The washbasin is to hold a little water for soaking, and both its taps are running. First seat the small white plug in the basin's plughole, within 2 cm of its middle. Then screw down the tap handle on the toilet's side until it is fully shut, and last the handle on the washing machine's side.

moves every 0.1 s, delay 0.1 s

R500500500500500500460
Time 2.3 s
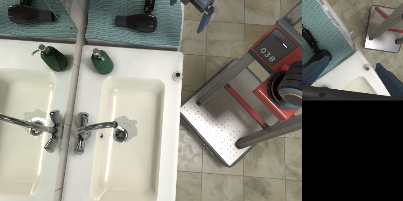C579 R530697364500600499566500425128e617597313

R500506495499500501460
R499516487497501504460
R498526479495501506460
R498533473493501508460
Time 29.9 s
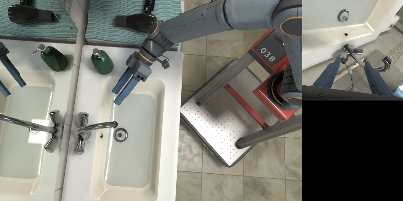C579 R466722296440545434522429433066e576612323

hold
hold
hold
hold
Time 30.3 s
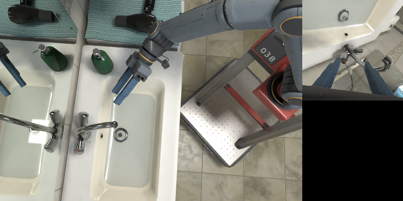C579 R466722296440545434522429433066e576612323

done
